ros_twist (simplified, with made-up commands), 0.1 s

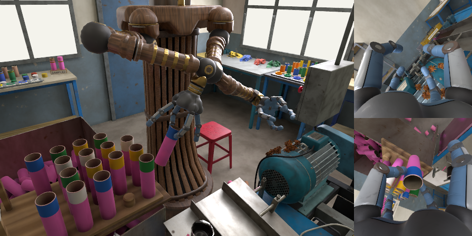R 568 -300 1108, 1 -48 -87, 99 -10 7, 47, tips 0 -34 178, 116 0 177, 0 32 178, -116 0 177. L 645 245 1085, 97 -26 0, -26 -97 0, 79, tips 0 50 179, 49 0 179, 0 -49 179, -49 0 179. Base. Camera 1322 -666 1598, -80 40 -45, 44 90 1

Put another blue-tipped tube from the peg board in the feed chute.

right_twist: {linear: {x: 0.194, y: 0.126, z: -0.085}, angular: {x: -0.26, y: 0.05, z: 0.26}}
right_gripper: {position: 0.032}
right_thumb: {thumb_x: 0.000, thumb_y: 0.000, thumb_z: 0.000}
right_index: {index_x: 0.000, index_y: 0.000, index_z: 0.000}
right_middle: {middle_x: 0.000, middle_y: 0.000, middle_z: 0.000}
right_ring: {ring_x: 0.000, ring_y: 0.000, ring_z: 0.000}
left_twist: {linear: {x: 0.000, y: 0.000, z: 0.000}, angular: {x: 0.00, y: 0.00, z: 0.00}}
left_gripper: {position: 0.079}
left_thumb: {thumb_x: 0.000, thumb_y: 0.000, thumb_z: 0.000}
left_index: {index_x: 0.000, index_y: 0.000, index_z: 0.000}
left_middle: {middle_x: 0.000, middle_y: 0.000, middle_z: 0.000}
left_ring: {ring_x: 0.000, ring_y: 0.000, ring_z: 0.000}
cmd_vel: {linear: {x: 0.000, y: 0.000}, angular: {z: 0.00}}
